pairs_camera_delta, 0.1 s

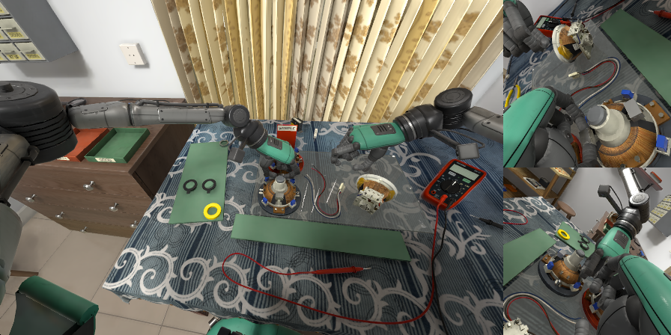R 233 1 476, -28 64 71, -96 -21 -19, 22, tips 17 21 106, 17 73 108, 6 44 74, -10 40 66, -22 39 59. L 82 29 542, 10 68 73, -99 -2 16, 7, tips 17 -32 107, 18 -62 109, 7 -45 63, -10 -43 56, -22 -42 51. Base. Head 18 36. Camera 472, -6 -68 -73

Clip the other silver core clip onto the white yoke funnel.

R: position x=+0 y=+0 z=+0 grip=+1 thumb thumb_x=+0 thumb_y=+0 thumb_z=+0 index index_x=+0 index_y=+1 index_z=+0 middle middle_x=+0 middle_y=+0 middle_z=+0 little little_x=+0 little_y=+0 little_z=-1 | L: position x=+0 y=-1 z=+0 rotation rx=-0.1 ry=+0.0 rz=+0.0 grip=-7 thumb thumb_x=+3 thumb_y=-23 thumb_z=-15 index index_x=+5 index_y=+25 index_z=-18 middle middle_x=+0 middle_y=+0 middle_z=+0 ring ring_x=+0 ring_y=+0 ring_z=+0 little little_x=+1 little_y=+1 little_z=+1 | base forward=+0 left=+0 turn_left=+0.0
